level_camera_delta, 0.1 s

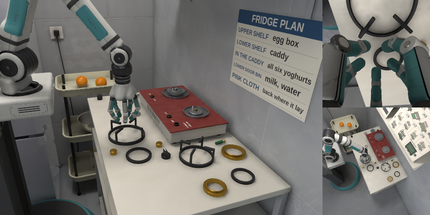R -141 492 961, 0 100 1, 76 0 -65, 39, tips 0 -28 147, 26 -8 147, 16 22 146, -16 22 147, -26 -9 146. Base. Camera 626, 1 42 91, 100 -2 0

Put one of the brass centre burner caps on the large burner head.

R475512456499500500499t500500500i500500500m500500500r500500500l500500500
